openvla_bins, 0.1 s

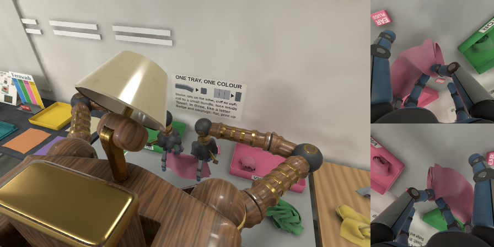R 108 199 1174, 9 65 76, -94 -20 28, 9, tips 0 -5 176, 115 0 177, 0 24 175, -86 0 181. L -75 159 1227, 9 65 76, -94 -20 28, 10, tips 0 10 177, 116 0 177, 1 -20 175, -77 0 179. Base. Camera 1908, -1 -80 -60

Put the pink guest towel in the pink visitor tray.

128 128 128 128 128 128 0 128 128 128 128 128 128 128 128 128 128 128 128 128 128 128 128 128 128 0 128 128 128 128 128 128 128 128 128 128 128 128 128 128 128
